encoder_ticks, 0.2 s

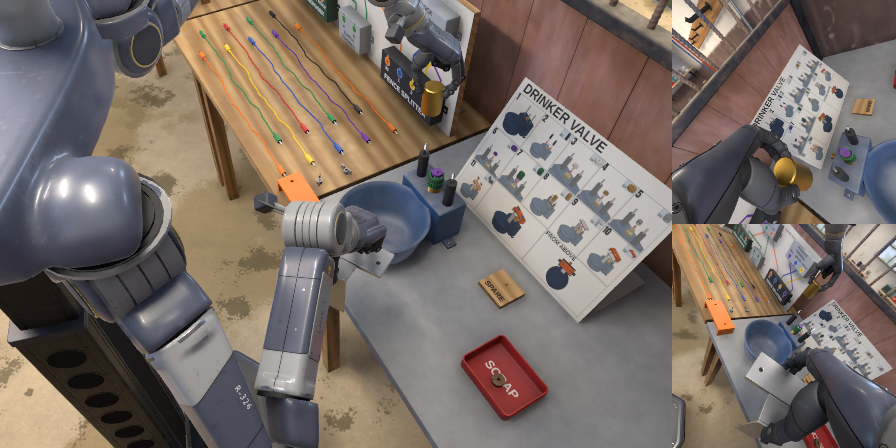R joints 57 51 -95 127 43 -74 20, 364 -64 233, 0 0 -100, 71 71 0, 83, tips 15 -2 125, 24 96 126, 6 96 126, -10 43 56, -22 42 51. L joints 49 90 -94 75 87 -49 6, 626 243 294, 0 0 -100, -93 38 0, 34, tips 15 -20 124, 23 -69 125, 6 -70 125, -10 -42 56, -22 -42 51. Torso joints 719. Base. Camera 215 -581 978, 15 61 -78, 97 -25 -1
2699,2633,967,3493,2532,1209,2281,83,15,-2,125,24,96,126,6,96,126,-10,43,56,-22,42,51,2603,3073,982,2903,3042,1487,2111,34,15,-20,124,23,-69,125,6,-70,125,-10,-42,56,-22,-42,51,719,0,0,2048

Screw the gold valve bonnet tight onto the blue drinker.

2705,2629,957,3490,2525,1216,2278,68,17,37,123,23,76,127,6,77,124,-10,44,55,-21,41,51,2550,3111,968,2952,2973,1474,2291,19,16,-40,119,22,-61,123,6,-59,122,-10,-42,56,-22,-42,50,723,0,0,2048
